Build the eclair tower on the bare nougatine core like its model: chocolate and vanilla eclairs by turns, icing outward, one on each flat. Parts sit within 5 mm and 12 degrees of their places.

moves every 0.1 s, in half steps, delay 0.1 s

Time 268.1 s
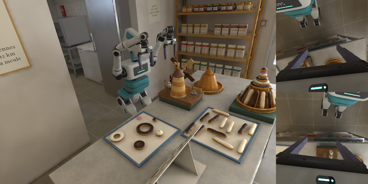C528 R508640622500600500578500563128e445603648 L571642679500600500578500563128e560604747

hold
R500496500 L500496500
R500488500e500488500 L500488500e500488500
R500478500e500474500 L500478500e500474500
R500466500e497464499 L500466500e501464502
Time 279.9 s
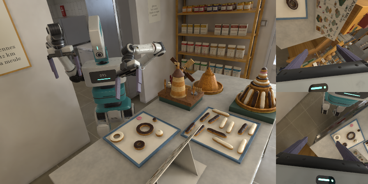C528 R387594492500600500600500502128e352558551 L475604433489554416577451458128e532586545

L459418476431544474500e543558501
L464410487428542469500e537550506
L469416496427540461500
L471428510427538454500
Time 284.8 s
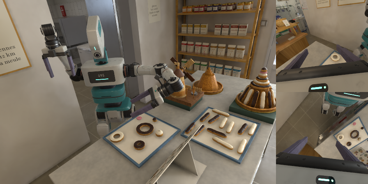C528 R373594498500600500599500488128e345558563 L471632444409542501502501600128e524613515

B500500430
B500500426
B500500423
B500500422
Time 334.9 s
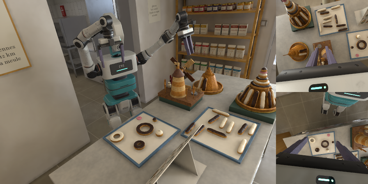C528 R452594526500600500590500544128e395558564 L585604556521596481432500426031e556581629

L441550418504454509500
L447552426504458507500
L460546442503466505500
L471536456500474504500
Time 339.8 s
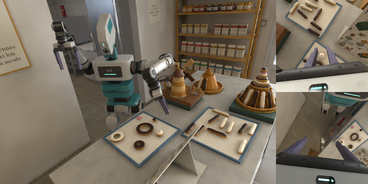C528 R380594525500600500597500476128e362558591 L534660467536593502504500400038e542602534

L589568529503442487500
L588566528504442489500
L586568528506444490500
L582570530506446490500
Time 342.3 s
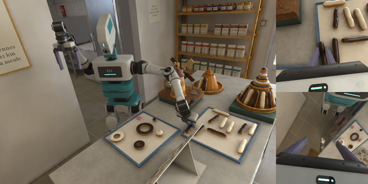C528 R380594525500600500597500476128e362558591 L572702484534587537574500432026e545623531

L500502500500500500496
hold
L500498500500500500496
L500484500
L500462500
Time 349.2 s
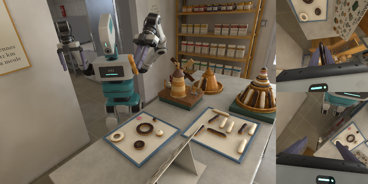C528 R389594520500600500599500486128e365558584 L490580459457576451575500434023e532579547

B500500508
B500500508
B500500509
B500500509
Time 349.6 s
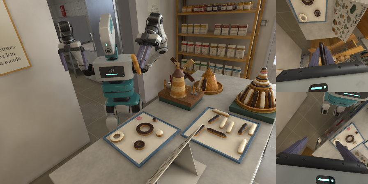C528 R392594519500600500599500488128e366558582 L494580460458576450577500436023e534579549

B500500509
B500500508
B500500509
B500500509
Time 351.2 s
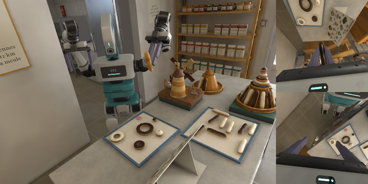C528 R402594514500600500600500498128e370558574 L510580466463576446583500444023e540579559

B500500506
B500500505
B500500505
B500500504
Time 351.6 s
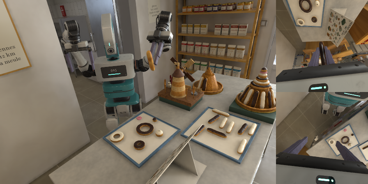C528 R404594514500600500600500500128e370558573 L512580467464576445584500445023e541579560

B500500504
hold
B500500502
B500500502
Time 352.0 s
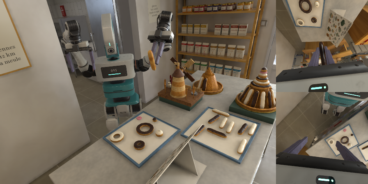C528 R405594513500600500600500500128e371558573 L513580468465576445584500446023e542579561

hold
hold
B500500503
B500500510
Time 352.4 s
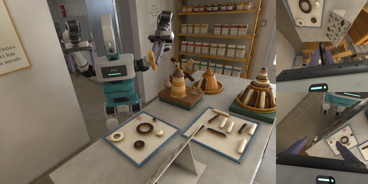C528 R405594513500600500600500501128e371558572 L514580468465576445584500446023e542579562

B500500520
L503500501 B500500529
R503500501 B500500538
B500500547
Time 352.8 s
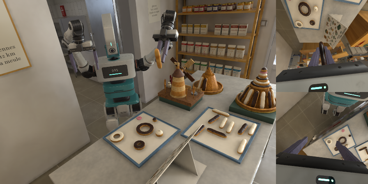C528 R414594510500600500600500509128e375558567 L526580475470576442589500454023e546579570

R502500499 L501500502 B500500555
L504500503 B500500562
R503500501 B500500568
B500500572
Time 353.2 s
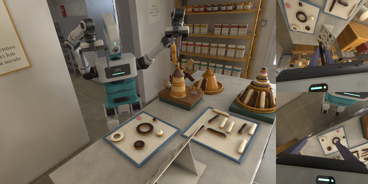C528 R434594507500600500596500527128e386558555 L551580493481576437596500471023e553579591

B500500576
B500500579
B500500580
B500500580
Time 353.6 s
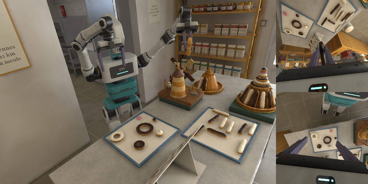C528 R461594509500600500587500549128e402558544 L577580523496576435600500494023e557579618

B500500579
B500500577
B500500573
B500500568
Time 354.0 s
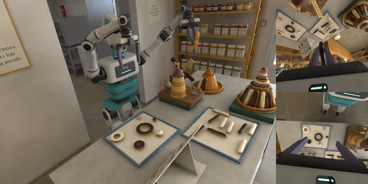C528 R485594517500600500573500568128e420558537 L596580558512576435598500517023e553579645

B500500563
B500500556
B500500548
R499500498 L499500498 B500500540
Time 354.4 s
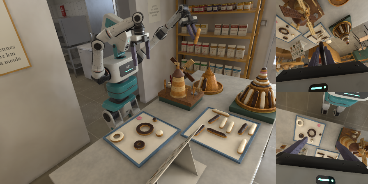C528 R502594526500600500560500580128e434558535 L604580586523576438594500534023e547579664

B500500531
L498500496 B500500522
R499500498 B500500512
R496500497 L498500496
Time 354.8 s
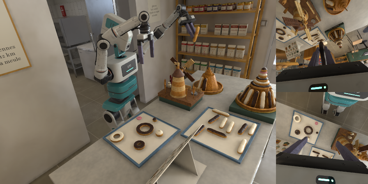C528 R508594531500600500554500584128e440558534 L605580597527576440591500541023e543579672

hold
hold
hold
R501500502 L501500502498500501500
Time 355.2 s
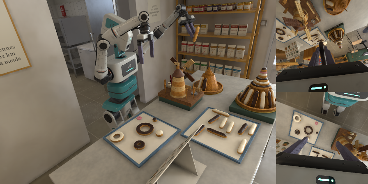C528 R508594530500600500554500584128e440558534 L605580596527576441591500541023e543579671

hold
hold
hold
L509524513
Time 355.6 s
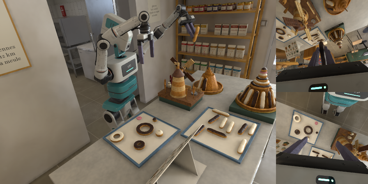C528 R508594530500600500554500584128e440558534 L605580597527575440591500541023e543579672

L520550526502502499500
L530572541501504502500
L535588547501504502500
L537602551503502501500
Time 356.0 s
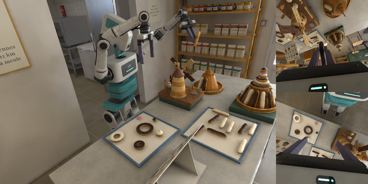C528 R508594530500600500554500584128e440558534 L611595604525576440592500539023e547588683

L538610553503502501500
L536614554
L534618554500502500500
L533616553
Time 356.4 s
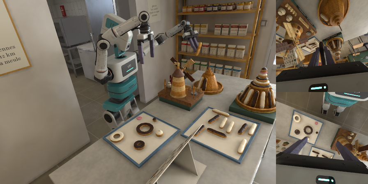C528 R508594530500600500554500584128e440558534 L619620616524577441593500538023e548602695

L533614553
L533614557e495542534
L535614561501502502500
L536610563
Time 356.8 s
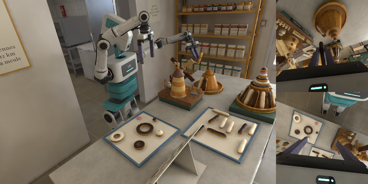C528 R508594530500600500554500584128e440558534 L626645628523577440593501537023e547613703

L537610564502502499500
L537608564
L537608560502502499500
L532602546
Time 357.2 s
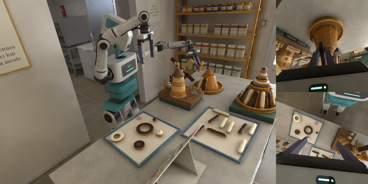C528 R508594530500600500554500584128e440558534 L634669642522577440594500535023e548621704

L527592531
L519574515502500499500
L513554500
L507528496
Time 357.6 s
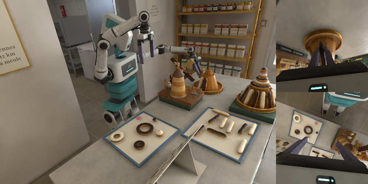C528 R508594530500600500554500584128e440558534 L639686646522577441594500535023e551626700

L502508499
hold
hold
hold
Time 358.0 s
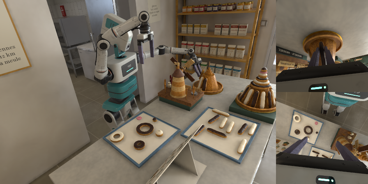C528 R508594530500600500554500584128e440558534 L639687646522578441594500535023e551627700

L500518496500500504500
L501534493497498508500
L502538495
L503530496
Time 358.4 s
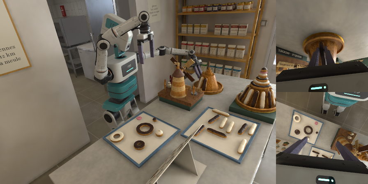C528 R508594530500600500554500584128e440558534 L639693644520578440593504535023e553629697

L501520497
L501512497500500500510
L501504497500500500509
hold
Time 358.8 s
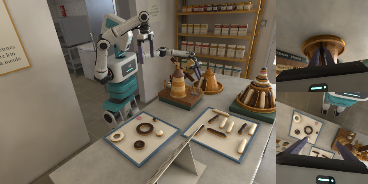C528 R508594530500600500554500584128e440558534 L640696644520578440593504536023e553630696

hold
hold
hold
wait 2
L496486511
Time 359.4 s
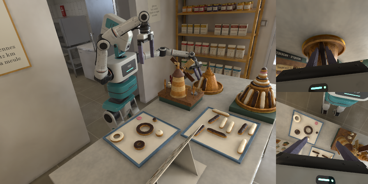C528 R508594530500600500554500584128e440558534 L640696644520578440593504536032e553630696

L492470520
L488450530
L486434530501502497500
L481410512503502496500e478460531
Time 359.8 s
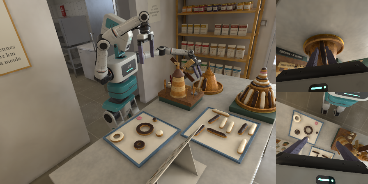C528 R508594530500600500554500584128e440558534 L638688649520578440593503536032e550627702

L478392487503502496500
L475388468501502497500
L477390458
L479392454
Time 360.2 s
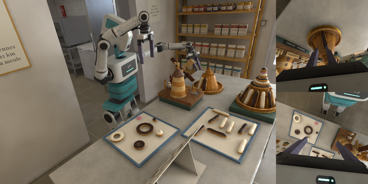C528 R508594530500600500554500584128e440559534 L633665645522578441594500534032e546619706

L478390453
L478390453
L479390454
L478390457
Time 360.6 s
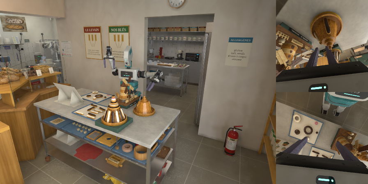C519 R404608842500600500594500466128e392573909 L533654749448578466555500416032e579624842

L453390511
L453390511
L454390513
L456398513
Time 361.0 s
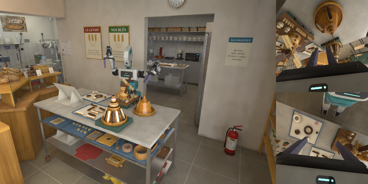C519 R404608842500600500594500466128e392573909 L523630751447578466555500416032e569613839

L458406512e445440493
L465424508
L475444506
L486472503
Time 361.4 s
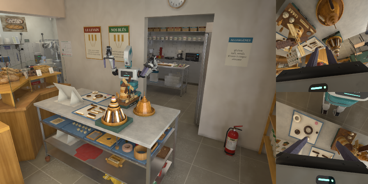C519 R403608842500600500594500466128e392572909 L515611754447578466555500416032e558602837

L496490501
hold
hold
B500500499
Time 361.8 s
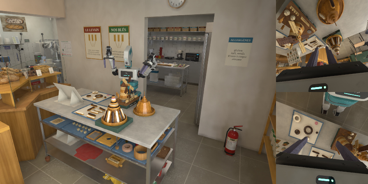C519 R404608842500600500594500466128e392572909 L514609754447578466555500416032e557601837

B498500493
B493500482
B488500469
R497498505 L497498503 B484501457
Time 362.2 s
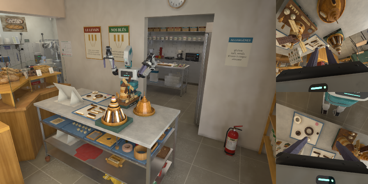C519 R400608848500600500592500462128e392572916 L506609754446578469550500414032e553601835

B481501447
L496500501 B478501438
R500500502 L498500500 B475501431
B473502427
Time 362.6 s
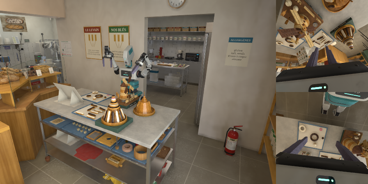C519 R391608871500600500584500445128e395572940 L477609760441578479534500406032e539601831

B472502425
L500500500 B473502425
B474502427
B475502431
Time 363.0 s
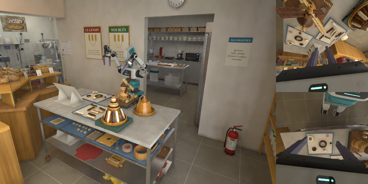C519 R386608902500600500569500428128e405572968 L444609774438578493511500401032e520601829

B478501438
L504498499 B481501447
B485501458
L501502496 B489501469
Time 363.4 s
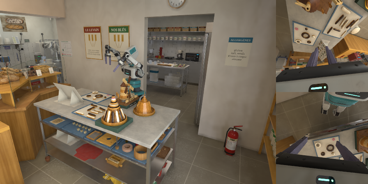C519 R386608925500600500556500417128e416572986 L423609789437578503495500400032e507601831

L503502495 B494500482
R499500496 B498500492
L501500498 B505500491
B513500479
